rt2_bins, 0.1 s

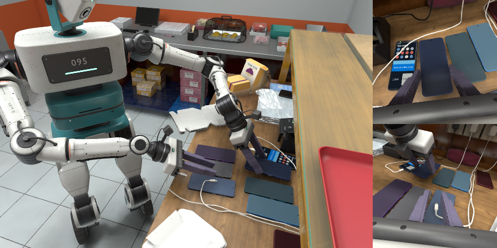R 501 310 831, 41 82 -41, 90 -44 0, 30. L 537 502 805, 45 38 -81, 64 -77 0, 73. Camera 1004 -55 1452, -72 38 -58, 46 89 1

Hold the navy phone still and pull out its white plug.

0 120 129 139 130 127 129 195 130 130 124 128 128 127 129
